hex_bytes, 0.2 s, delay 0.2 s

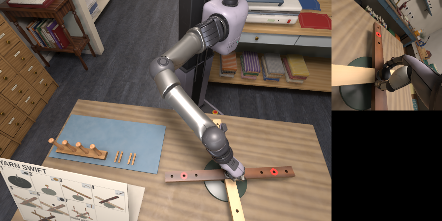R 200 661 179, -1 100 2, 79 2 -61, 40, tips 13 13 104, 20 66 105, 6 65 105, -8 34 55. Base. Camera 756, -4 83 56, 100 5 0

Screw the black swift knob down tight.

7FF80B8007E67F34C19C47F28448008007C28008007E7807800800800800800800
